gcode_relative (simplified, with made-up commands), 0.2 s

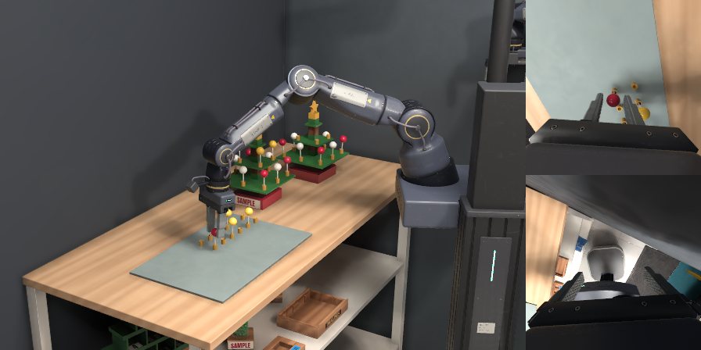R 357 -118 360, 0 0 -100, 0 -100 0, 110. L -163 743 66, -4 5 -100, 75 66 0, 37. Base. Camera -2098 464 962, 93 7 -35, 8 -100 0

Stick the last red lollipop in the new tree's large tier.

T1 G91 G1 X-0.1 Y0.6 Z0.1
T2 G91 G1 X0.3 Y0.6 Z-5.3 A-0.2 B0.5 C0.0 S37.2
